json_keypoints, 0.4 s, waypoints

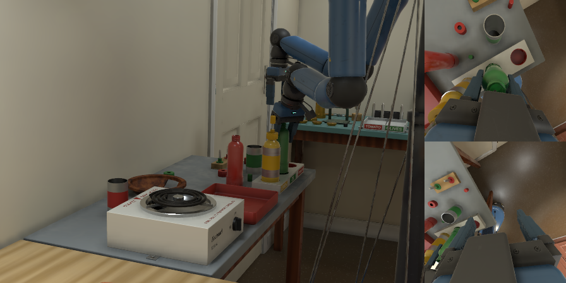R 510 -226 227, 0 0 -100, 0 -100 0, 94. L 347 19 143, 31 -15 -94, -43 -90 0, 52. Base. Camera -582 1660 521, 58 -79 -21, -80 -60 2
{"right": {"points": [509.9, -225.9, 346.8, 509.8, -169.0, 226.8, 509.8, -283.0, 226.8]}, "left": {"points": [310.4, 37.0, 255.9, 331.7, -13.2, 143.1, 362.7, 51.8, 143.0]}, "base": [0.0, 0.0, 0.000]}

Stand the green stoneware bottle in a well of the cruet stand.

{"right": {"points": [509.6, -226.0, 347.2, 509.5, -169.0, 227.2, 509.5, -283.0, 227.2]}, "left": {"points": [310.2, 37.3, 235.2, 332.9, -8.8, 122.2, 360.4, 47.7, 122.2]}, "base": [0.5, -0.2, 0.000]}
